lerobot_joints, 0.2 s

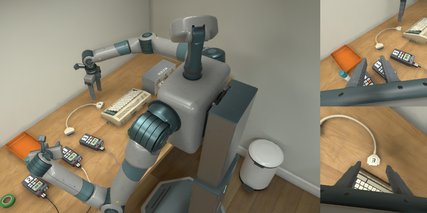R joints 78 16 -91 65 -98 81 29, 728 -96 111, 0 0 -100, 35 -94 0, 76. L joints 11 16 30 120 61 -100 141, 570 345 191, 62 -54 -58, -66 -75 0, 41. Torso joints 776. Base. Camera -263 686 1181, 40 -59 -70, -83 -56 0
{"right_j1.pos": 78.5, "right_j2.pos": 16.3, "right_j3.pos": -91.0, "right_j4.pos": 64.8, "right_j5.pos": -98.3, "right_j6.pos": 81.2, "right_j7.pos": 28.6, "right_grip.pos": 59, "left_j1.pos": 11.2, "left_j2.pos": 16.3, "left_j3.pos": 29.5, "left_j4.pos": 119.6, "left_j5.pos": 60.8, "left_j6.pos": -100.3, "left_j7.pos": 141.2, "left_grip.pos": 32, "t1.pos": 776.3, "forward.pos": 0.0, "left.pos": 0.0, "turn_left.pos": 0.0}

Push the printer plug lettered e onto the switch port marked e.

{"right_j1.pos": 76.0, "right_j2.pos": 15.6, "right_j3.pos": -91.8, "right_j4.pos": 62.8, "right_j5.pos": -99.6, "right_j6.pos": 78.8, "right_j7.pos": 27.6, "right_grip.pos": 56, "left_j1.pos": 11.2, "left_j2.pos": 16.3, "left_j3.pos": 29.5, "left_j4.pos": 119.7, "left_j5.pos": 60.8, "left_j6.pos": -100.3, "left_j7.pos": 141.2, "left_grip.pos": 32, "t1.pos": 776.2, "forward.pos": 0.2, "left.pos": 0.1, "turn_left.pos": 0.0}
